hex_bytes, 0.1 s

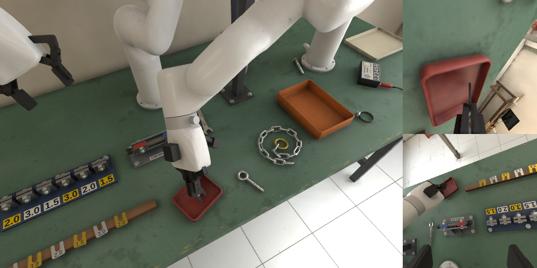R -321 308 352, 44 85 -27, -88 36 -30, 89. L -40 532 247, 13 75 -65, 71 -53 -47, 2. Camera 591, -3 79 61, 100 4 0

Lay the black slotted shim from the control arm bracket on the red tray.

8008008008008008000018057F1817800800800FFE
